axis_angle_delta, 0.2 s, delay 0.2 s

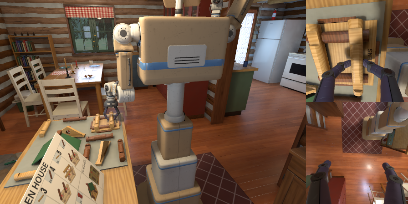R 284 -378 545, 0 0 -100, 0 100 0, 126, tips 0 -74 146, 0 74 147. L 237 389 47, 0 8 -100, 0 -100 -8, 24, tips 0 21 145, 0 -20 146. Base. Camera -867 344 635, 89 -21 -40, -24 -97 -1

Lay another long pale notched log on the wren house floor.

right position: 0.0 -0.1 0.0; index: 0.0 0.0 0.0
left position: -0.1 0.0 -0.8; rotation: 0.58 -0.36 0.73 0.1; gripper: 0.9; thumb: 0.0 -2.2 -1.0; index: 0.0 3.1 -1.5
base: 0.0 0.0 0.0
